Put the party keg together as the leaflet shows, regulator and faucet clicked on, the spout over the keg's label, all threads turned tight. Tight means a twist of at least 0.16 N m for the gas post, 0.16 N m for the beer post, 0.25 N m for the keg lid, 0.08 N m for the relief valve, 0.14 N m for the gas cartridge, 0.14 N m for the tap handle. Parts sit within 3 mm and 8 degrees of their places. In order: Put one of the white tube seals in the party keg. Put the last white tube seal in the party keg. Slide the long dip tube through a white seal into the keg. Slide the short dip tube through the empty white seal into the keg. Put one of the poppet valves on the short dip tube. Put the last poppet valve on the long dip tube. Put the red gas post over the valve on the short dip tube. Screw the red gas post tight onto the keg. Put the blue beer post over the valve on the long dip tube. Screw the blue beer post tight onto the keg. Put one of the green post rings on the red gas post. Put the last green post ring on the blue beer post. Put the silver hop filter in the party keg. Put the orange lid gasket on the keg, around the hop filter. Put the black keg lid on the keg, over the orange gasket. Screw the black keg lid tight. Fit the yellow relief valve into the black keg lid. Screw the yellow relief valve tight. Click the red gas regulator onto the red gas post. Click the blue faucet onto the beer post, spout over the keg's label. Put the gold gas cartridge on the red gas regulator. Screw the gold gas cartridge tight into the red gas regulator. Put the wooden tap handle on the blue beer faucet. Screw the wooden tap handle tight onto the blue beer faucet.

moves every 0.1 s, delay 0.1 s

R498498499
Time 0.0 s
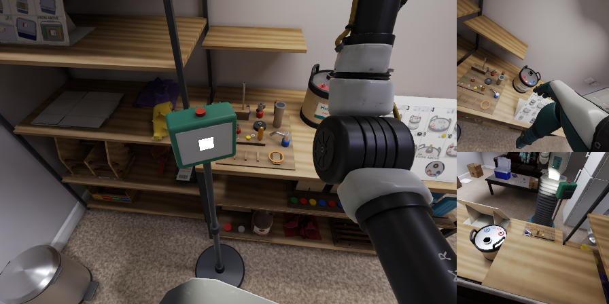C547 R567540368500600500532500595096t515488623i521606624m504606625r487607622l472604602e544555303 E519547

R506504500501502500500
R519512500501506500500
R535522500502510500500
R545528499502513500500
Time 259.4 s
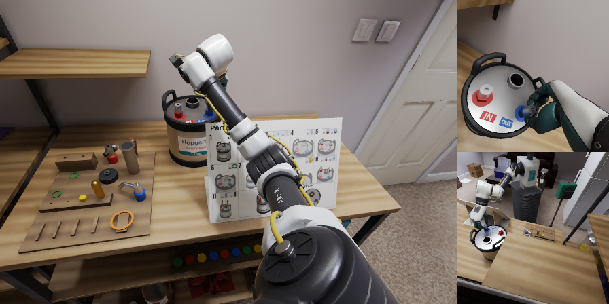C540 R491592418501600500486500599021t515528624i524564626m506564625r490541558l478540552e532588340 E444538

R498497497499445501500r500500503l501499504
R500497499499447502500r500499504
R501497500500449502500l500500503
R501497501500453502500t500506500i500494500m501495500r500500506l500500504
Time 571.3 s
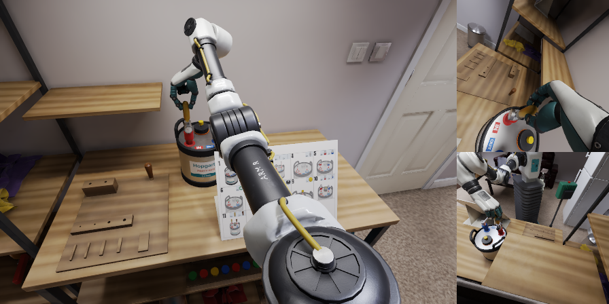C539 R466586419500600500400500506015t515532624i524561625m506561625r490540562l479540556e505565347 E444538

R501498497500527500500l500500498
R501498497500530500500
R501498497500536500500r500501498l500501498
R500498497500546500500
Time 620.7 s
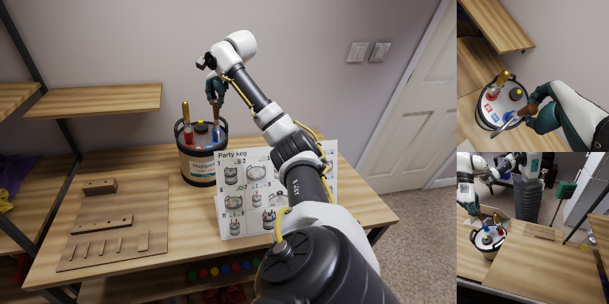C539 R491585424501600500455501589021t515530623i524566625m506566625r490540559l479539553e539579345 E444538

R499498498501555500500
R499498498500555500500
R499498498499556499500r499501499l500501499
R499498498499557499500
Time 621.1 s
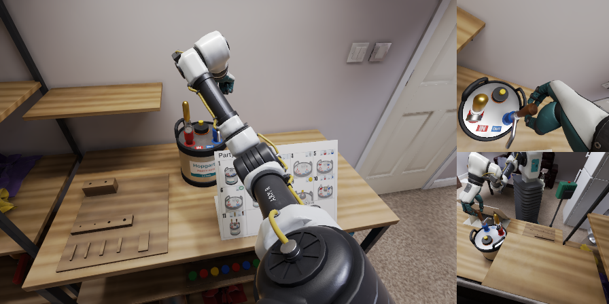C539 R492585424500600500524500597021t515529623i524566625m506565624r491541557l479540552e516586344 E444538

R499498497500550498500
R500498497500541498500
R500498498500534499500r500502499l500501500
R501498498500531500500
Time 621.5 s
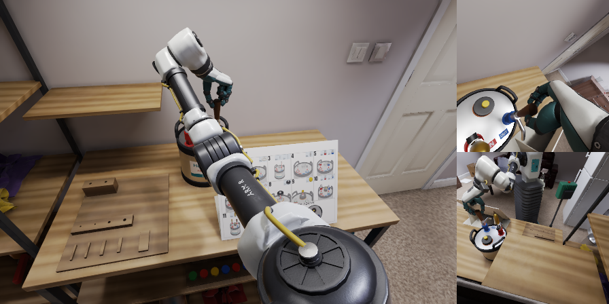C539 R491586424501600500579500561021t515529623i524566625m506565624r490541556l479541551e496576342 E444538

R500498498500522500500
hold
hold
R501498497
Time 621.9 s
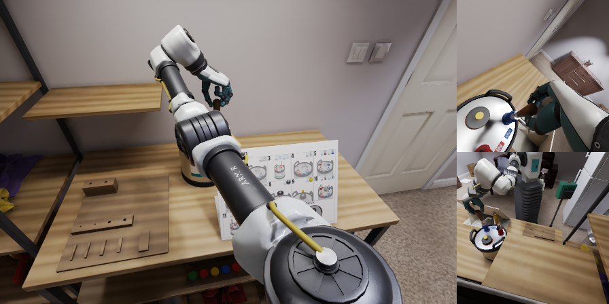C539 R491586424501600499594500535021t515529623i524566625m506565624r490543556l478542551e489564342 E444538

hold
hold
R501498498500489500500t501504500i499497500m500498500
R501498498500477500500t500501500i500499500m500499500
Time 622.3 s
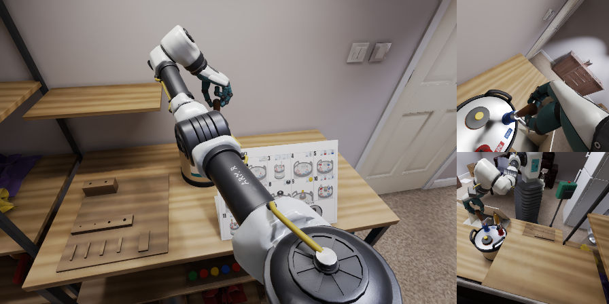C539 R491586424501600499594500535021t515529623i524566625m506565624r490543556l478542551e489564342 E444538

R501498497500469500500t500498500i500502500m500502500
R501498497500467500500
R501497498500459500500
R501497498500451501500
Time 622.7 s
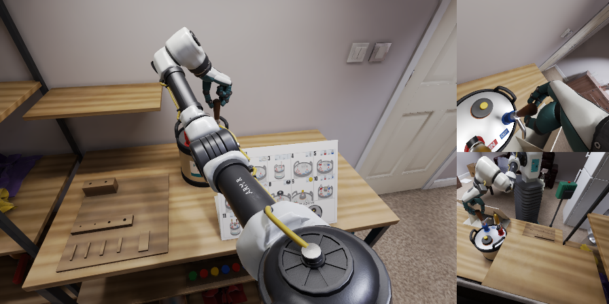C539 R491586424501600499572500569025t516527624i524568625m506567625r490543556l478542551e500580342 E444538

R501497498500445501500m500501500
R501497498500444501500
R501497498500444500500t500499500m500501500r500499501l500499501
R500497498500445501500t499498500m500501500r500498504l501498503
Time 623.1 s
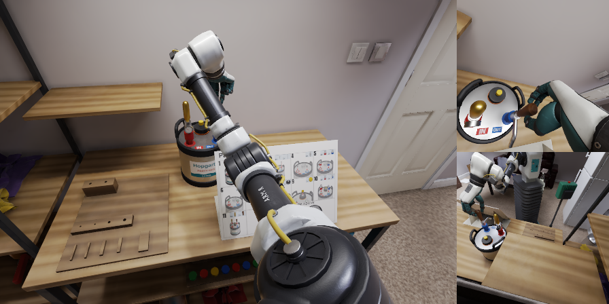C539 R492586424501600500518500598026t516527623i524568625m506568625r490543556l478542551e517586344 E444538

R500497498499445501500i500501500r500499504
R500497498499447502500r500500503l501498502
R501497499499449502500t500500501i500499501m501499501r500499507l500499506
R501497500500453502500t500506501i500493501m501493501
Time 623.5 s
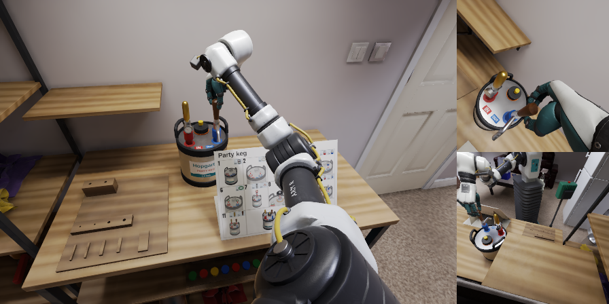C539 R491585424502600500442501581028t515526623i524569625m506569625r490542560l479539554e540576345 E444538

R501497500500456502500t500503500i499499500m500499500r500499504l500500504
R500499499500459501500t501506498i499498498m500498498r500500498l500501499
R500499498500478500500t501505498i499499498m500499498l501500497
R499498497500507500500t500508498i499494498m500495498r500500497l501501497
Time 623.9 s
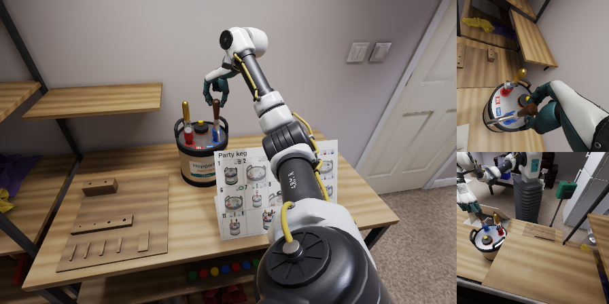C539 R492585424500600500409500542024t515529624i524568625m506567625r490540565l478539559e533572347 E444538

R501497497500531499500i500495500r500500497l501501498
R501497497501541500500i500496500m500496499l501501498
R500498497501545500500r500500497l500500498
R499498498501549500500m500495499l500500498
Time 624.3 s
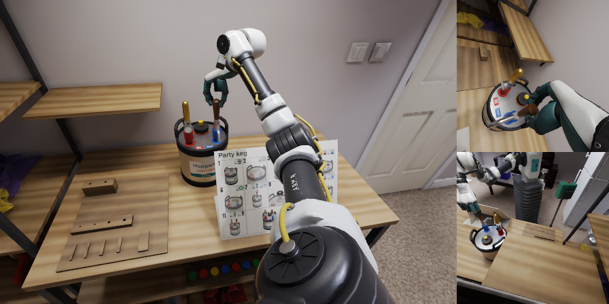C539 R491585424501600500422501563022t514530624i524566625m506567625r490540561l479540555e539575346 E444538

R499498498500552500500r500501497l500500498
R499499499500554500500t502507499l500501498
R500499499500555500500
R500499498500555499500r499501498l500501498
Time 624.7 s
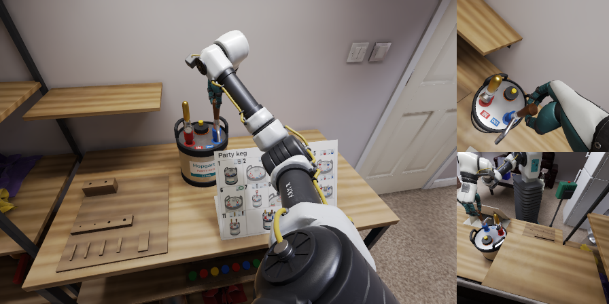C539 R491585424500600500478500598021t514529624i524566625m507566625r490541558l479541553e532583344 E444538

R500499498500556499500
R499499497500557499500t501510498i499495499
R499498497500554499500
R499498498499545498500
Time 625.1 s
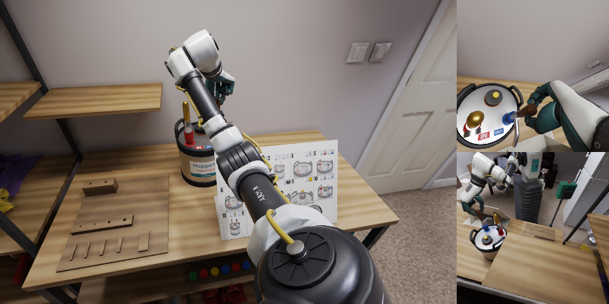C539 R492585424500600500550500587021t515529624i524566625m507565625r490542556l478542551e507584343 E444538

R500498498499537498500
R501499498500533499500
R501499498500525500500t502506498i499497499m500497499r500501500
R501498498500504500500t500501500i500499500m500499500r500501500
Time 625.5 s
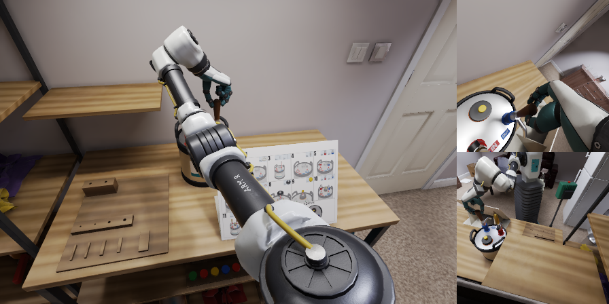C539 R491585424501600499587500549021t514530624i524565625m507566625r490542556l478542551e492571342 E444538

R501498497500482500500t500498500i500502500m500502500r500499500
R501499497500470500500t500497500i500504500m500504500r500499500
R501498497500465500500t500497500i500504500m500504500
R500498498500457500500m500502500
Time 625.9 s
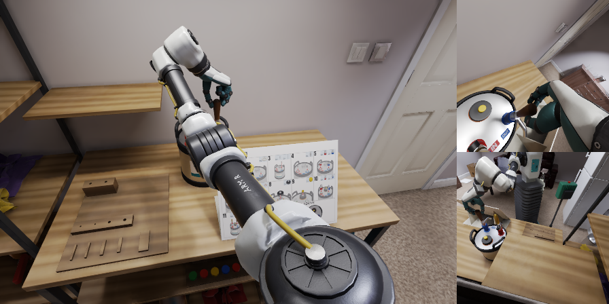C539 R492585424501600499582500558025t514527624i524568625m507567625r490541556l478542551e494575342 E444538

R501498498500449501500t500497500i500501500r500500503l500499501
R501498498500445501500t501498500r500499504l500498505
R502497498500444501500r500499507l500499504
R501497498500445501500l501498504
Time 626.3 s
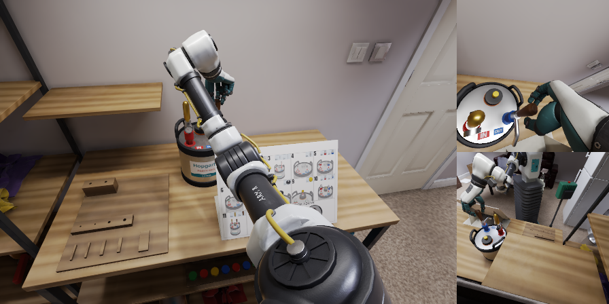C539 R492586424501600499533500595031t514524624i524570625m507570625r490541558l478540552e512585343 E444538

R500497498500445501500r500500504l501499505
R499497498499445501500r500500502
R500497498499448502500r500500502
R500497499499449502500t500505500i500495500m500495500r500500502
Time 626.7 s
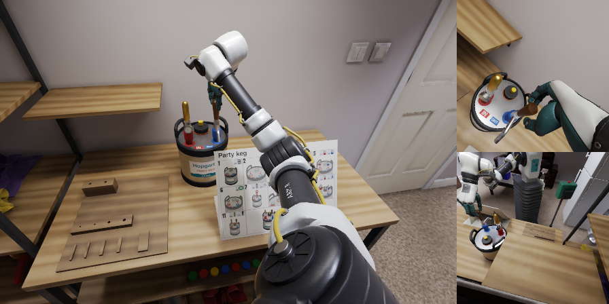C539 R491586424502600500461501592031t515524624i524570625m507570625r490540564l479539558e536581345 E444538

R501497500500454502500t500502500i500498500m500499500
R500497501500457502500t500506499i499498499m500497499r500500499l500501499
R500498499500460501500t501508498i499497499m500497498r500500497l501500497
R500498498500483500500l501500497
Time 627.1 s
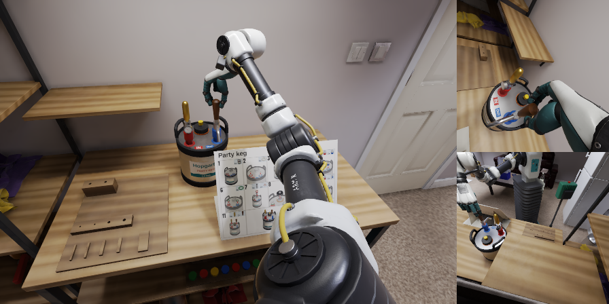C539 R492585424501600500415501552026t515527624i524568625m507568625r490540566l479539559e536574347 E444538

R500498497500512500500t500507498i500496499m500496499r500500497l501500497
R501498497501534499500r500500497l501500497
R501498497501542500500
R499498497501547500500m499496499r500500497l500500498
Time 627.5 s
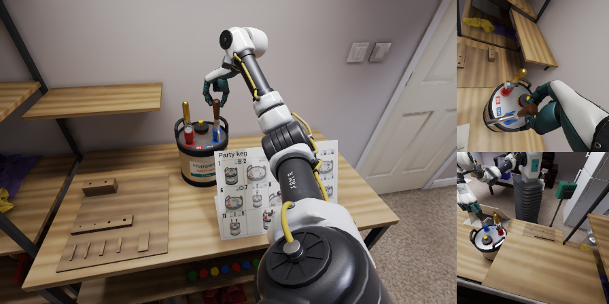C539 R492585424501600499415501553022t514530623i524566625m507567625r490540562l479539555e536574346 E444538

R499498498500550500500t502506499m499495499l500500498
R499498498500552500500i499496500r500501497
R499498499500555500500
R499499499501556500500t501507499l500501499
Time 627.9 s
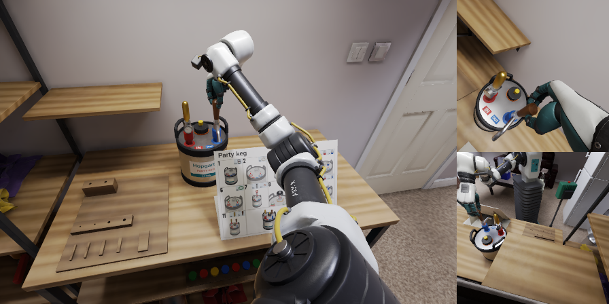C539 R491585424501600500464501593022t515530624i524566625m506567625r490540559l479539553e536580345 E444538

R499499498500556499500
R500499497500556499500t501509498i499495499m500496499r499501499l500501499
R499499497499557499500
R499499498500553499500
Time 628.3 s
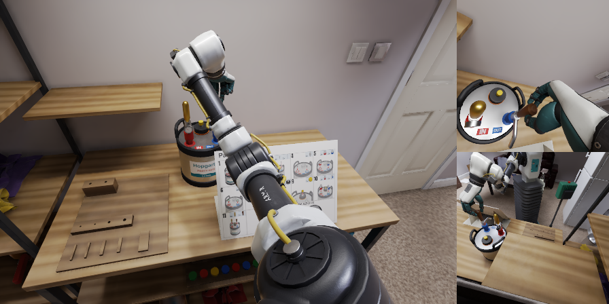C539 R491585424500600500536500593021t515529624i524566625m506565625r490541557l479540552e512585343 E444538

R499498498500544498500t501510498r500501499l500501499
R500498498500536498500
R501499498500532499500
R501499498500521500500t501505498i500497499m500498499
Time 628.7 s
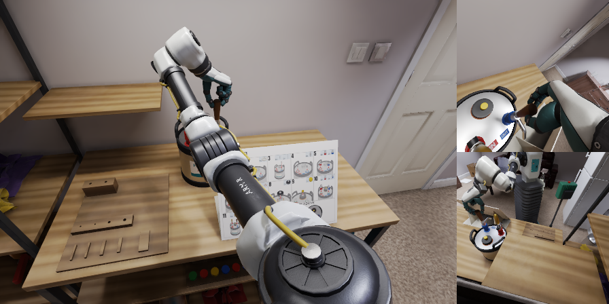C539 R491585424501600500583500556021t515530624i524566625m506565625r490542556l478541551e494574342 E444538

R501499497500499500500t500501500i500499500m500499500
R501499497500479500500t500498500i500502500m500502500l500499501
R501498497500470500500t500496500i500504500m500504500
R501498498500464500500
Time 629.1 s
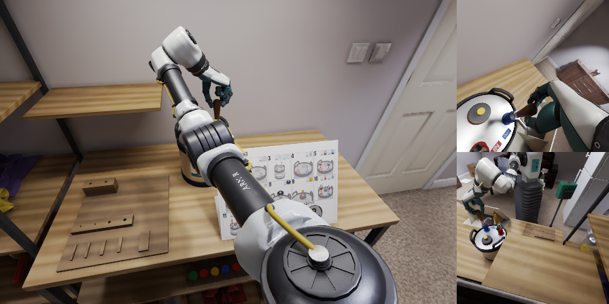C539 R491586424501600499586499551023t515528624i524567626m506566625r490542556l478541551e493572342 E444538

R500498498500455501500i500502500m500502500
R501498498500447501500t500498500r500499502l501499503
R502497498500445501500r500498506
R502497498500445500500r500500505
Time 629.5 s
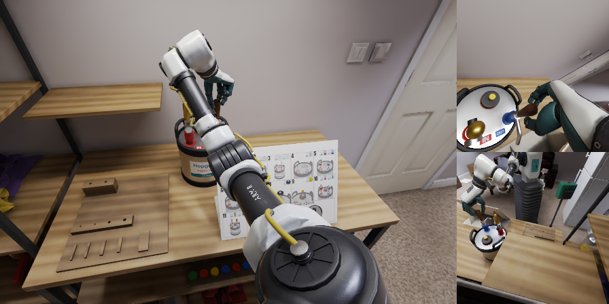C539 R492586424501600500546500589029t514525624i524570625m506569625r490542557l478540552e508585343 E444538

R500497498500445500500r500499503l501500505
R499497498499445501500r500500502
R499497498499445501500r500500502
R500497498499448502500r500500502l500500502
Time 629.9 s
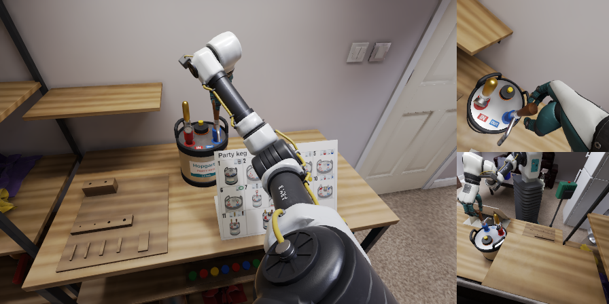C539 R491586424502600500474501597030t514524624i524570625m506569625r490541562l479539557e533583344 E444538

R501497499500451502500t501507500i500492500m500493500r500500503
R501497500499455502500t501502500i500498500m500499500
R501497501500457502500t501506499i499497499m500498499r500499500l500500499
R499498499500461501500t501506498i499497498m500497498r500500497l501500497
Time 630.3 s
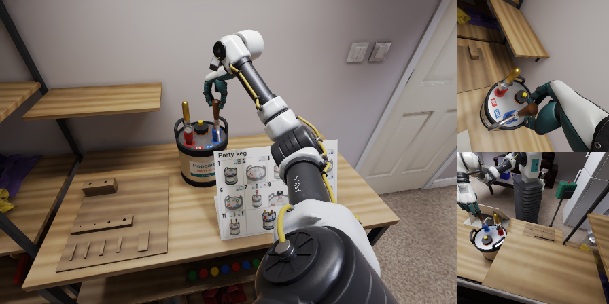C539 R491586424501600500421501561024t515528624i524567626m506567626r490541565l479539559e538575346 E444538

R499498498500473501500
Rt500507498i500495499m500496499r500500497l501501497
Ri500497500r500500497l501501498
R501498497l500500498
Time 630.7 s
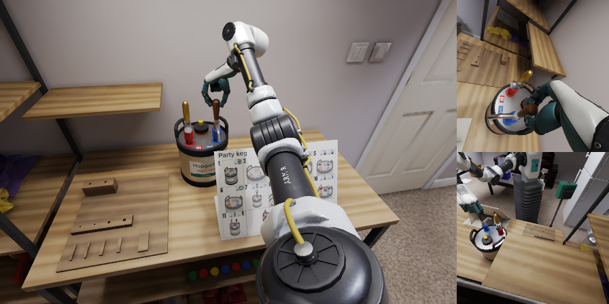C539 R491586424500600499404500528022t516529624i524566625m506566624r490540562l479539556e527569348 E444538

Rt499504499i500499500m500499500r500500497l500500498
Rr500501497l500500498
R501498498501508499500l500501498
R501498498501523499500t499505499m500498499
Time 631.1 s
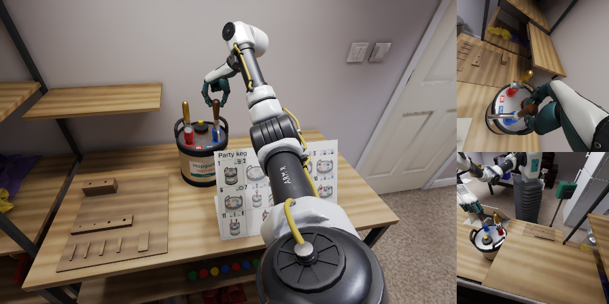C539 R491586424500600499404500528022t516529624i524566625m506566625r490540559l479540554e527569349 E444538

R501498497500535500500
R500498496500542500500
R500498497500545500500
R499498498501549500500t502504499i499497499m500496499r499501500
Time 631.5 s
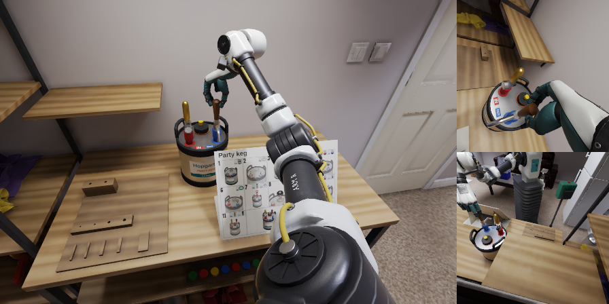C539 R492586424501600500421501562022t514530623i524566625m506567625r490541558l479541553e539575346 E444538

R499498498501552500500t502505499i499496499
R499498498501554500500r500501499l500501499
R499498499500555500500t501507499i499496499m500496499r500501499
R500498499500555500500
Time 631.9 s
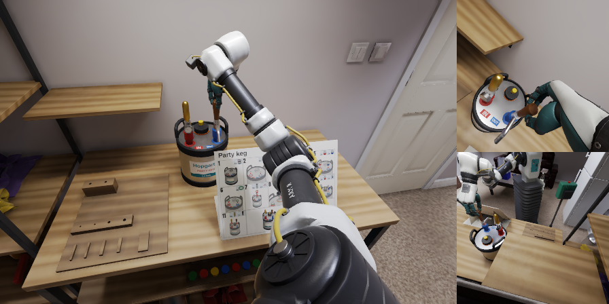C539 R491586424501600500476500597022t515530623i524566625m506566625r490542557l478541552e533582344 E444538

R500498498500555500500t501508498i499496499m500496499r500501499l500500499
R500499497500557499500i499495499
R499498497500554498500t502509498
R499498497499538498500
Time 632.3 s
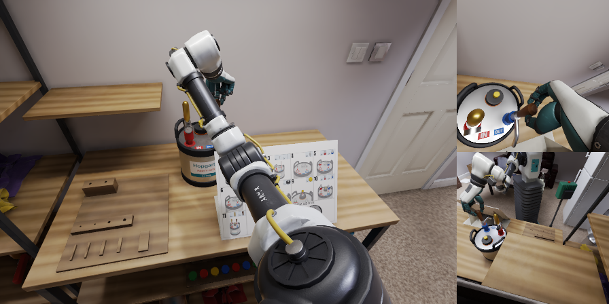C539 R491586424499600500548500588021t514529624i524566625m506565625r490543556l478542551e507584343 E444538

R500498498500522499500
R501498498500513500500
R501498497500511500500t503507498
R500498498500510499500
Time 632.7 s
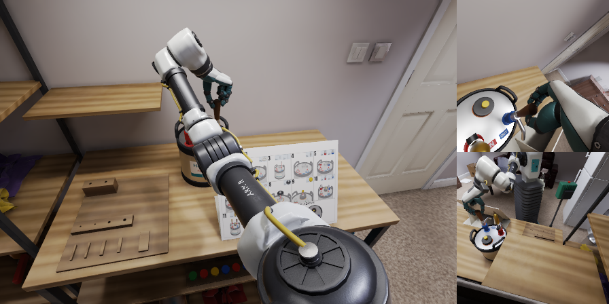C539 R491586424501600500577500564021t513530624i524566625m506566625r490543556l478541551e496577342 E444538

R500498498500510499500t504508498m500496499
R500498498500510500500
R500498498500511500500
R500498498500511500500
